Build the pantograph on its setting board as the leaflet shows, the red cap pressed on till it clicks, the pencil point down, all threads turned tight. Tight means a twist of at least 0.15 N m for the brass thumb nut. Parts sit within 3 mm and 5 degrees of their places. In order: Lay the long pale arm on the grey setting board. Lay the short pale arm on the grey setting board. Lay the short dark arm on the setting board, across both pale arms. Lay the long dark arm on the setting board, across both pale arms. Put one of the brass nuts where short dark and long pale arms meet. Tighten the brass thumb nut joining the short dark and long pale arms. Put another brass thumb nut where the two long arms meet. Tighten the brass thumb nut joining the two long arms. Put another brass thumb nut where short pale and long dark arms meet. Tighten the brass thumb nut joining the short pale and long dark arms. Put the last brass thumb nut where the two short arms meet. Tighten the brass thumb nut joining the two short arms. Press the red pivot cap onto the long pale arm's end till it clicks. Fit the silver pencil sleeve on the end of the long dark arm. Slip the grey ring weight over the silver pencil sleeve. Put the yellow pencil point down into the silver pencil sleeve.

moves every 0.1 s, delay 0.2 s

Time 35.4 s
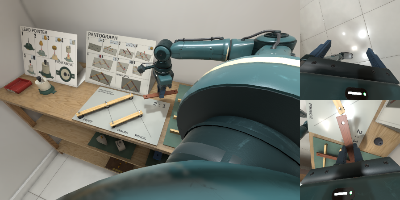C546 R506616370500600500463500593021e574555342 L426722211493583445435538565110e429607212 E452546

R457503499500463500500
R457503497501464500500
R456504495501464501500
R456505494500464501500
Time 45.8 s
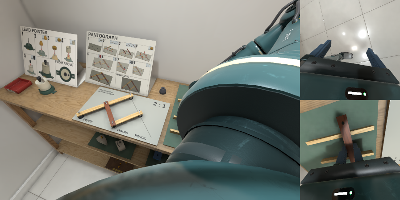C546 R541641343500600500404500530021e584524335 L426722211493583445435538565110e429607212 E452546

hold
R499489501500504500500
R499478502500508500500
R498468502500512500500
R496466503500515500500
R493471507500519500500
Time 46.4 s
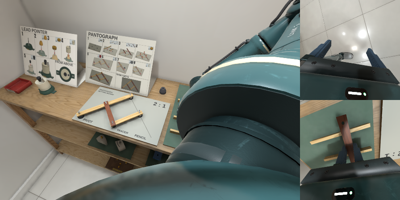C546 R540633344500600500408500539021e584517332 L426722211493583445435538565110e429607212 E452546

R489478512500524500500
R482482519500529500500
R476483525500533500500
R470483529500535500500
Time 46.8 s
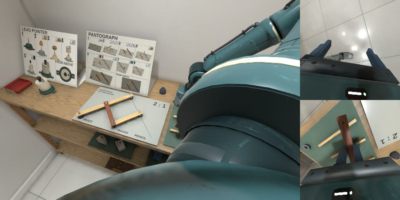C546 R535622349500600500426500567021e585513330 L426722211493583445435538565110e429607212 E452546

R466483533500536500500
R462485534500535500500
R459487535500536500500
R457491533500535500500
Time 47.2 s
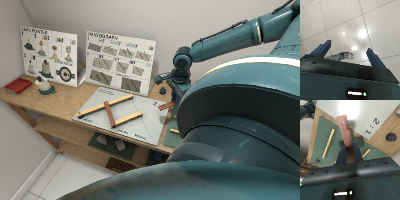C546 R524616360500600500463500593021e585521333 L426722212493583445435538565110e429607212 E452546

R456493531501535500500e470567519
R454497528501536499500e459561518
R453500524501536499500
R454507516501535500500
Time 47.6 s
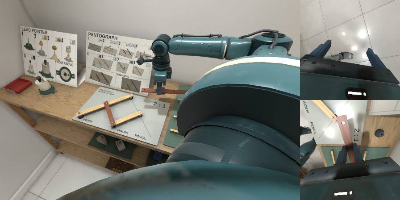C546 R503612374500600499521501598021e572553343 L426722211493583445434538565110e429607212 E452546

R456512510501536500500
R461518503501536500500
R465522497501536500500
R475526494501532500500
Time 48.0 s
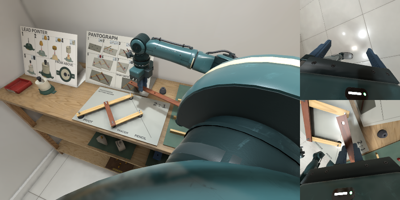C546 R485617379500600499566501575021e553568347 L426722211493583445434538565110e429608212 E452546

R484527494501527500500
R493525496500517500500
R498522498500508500500
R500513499
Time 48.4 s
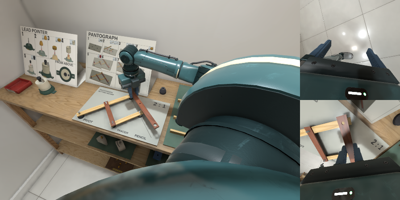C546 R478627376500600500589500545021e546575345 L426722211493583445435538565110e429608212 E452546

hold
hold
hold
R501502501500501500500
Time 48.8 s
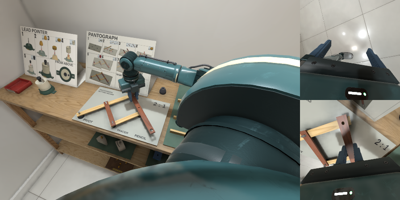C546 R478631376500600500590500543021e546576344 L426722211493583445435538565110e429608212 E452546

R502505501501502500500
R501507500
R500506500
hold
hold
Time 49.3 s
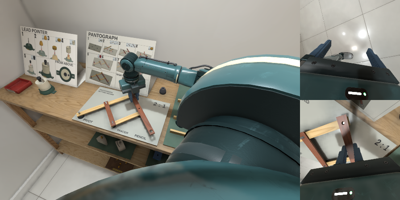C546 R478633376500600501591500541021e546577344 L426722211493583445435538565110e429608212 E452546

hold
R500502499
R501505499
R501506499
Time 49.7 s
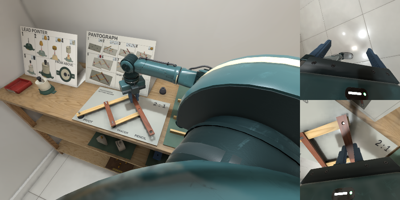C546 R478634376500600501591500541021e546577344 L426722211493583445435538565110e429608212 E452546

R500504500
R500502500
R500501500
hold
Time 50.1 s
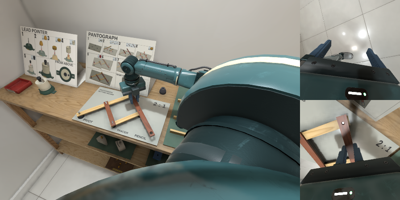C546 R478635376500600501591500541021e546577343 L426722211493583445435538565110e429608212 E452546

hold
R500504500
R500508500
R500510500
R500508500
